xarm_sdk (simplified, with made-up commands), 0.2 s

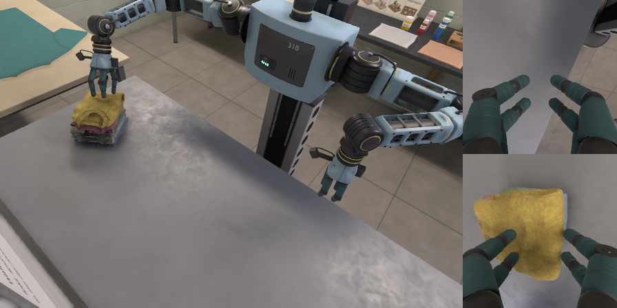R 478 -489 129, 37 24 -90, -75 -50 -44, 61, tips 18 -39 131, 19 39 131, -19 39 131, -19 -39 131. L 318 339 151, 0 0 -100, -97 -26 -1, 27, tips 19 22 131, 19 -21 131, -19 -21 131, -19 21 131. Base. Camera 886 377 787, -56 -38 -74, -63 77 9
right.set_servo_cartesian([477.5, -489.0, 129.5, -154.0, -0.3, -56.2])
right.set_gripper_position(466)
right.move_thumb(18.4, -38.7, 131.0)
right.move_index(18.6, 38.8, 131.2)
right.move_middle(-18.6, 38.9, 130.9)
right.move_ring(-18.6, -38.7, 131.1)
left.set_servo_cartesian([318.1, 338.8, 150.6, -179.7, 0.0, -75.1])
left.set_gripper_position(203)
left.move_thumb(18.9, 21.6, 131.4)
left.move_index(18.6, -21.3, 130.8)
left.move_middle(-18.6, -21.0, 130.7)
left.move_ring(-18.6, 21.2, 131.1)
base.move(0.0, 0.0, 0.0)

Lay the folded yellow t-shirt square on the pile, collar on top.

right.set_servo_cartesian([474.6, -491.5, 139.0, -154.7, -0.3, -56.2])
right.set_gripper_position(464)
right.move_index(18.6, 38.6, 130.7)
right.move_middle(-18.6, 38.5, 131.0)
right.move_ring(-18.6, -38.9, 131.1)
left.set_servo_cartesian([318.1, 338.8, 150.6, -179.7, 0.0, -75.2])
left.set_gripper_position(204)
left.move_thumb(18.9, 22.2, 131.4)
left.move_index(18.6, -21.8, 130.9)
left.move_middle(-18.6, -21.5, 130.6)
left.move_ring(-18.6, 21.8, 130.6)
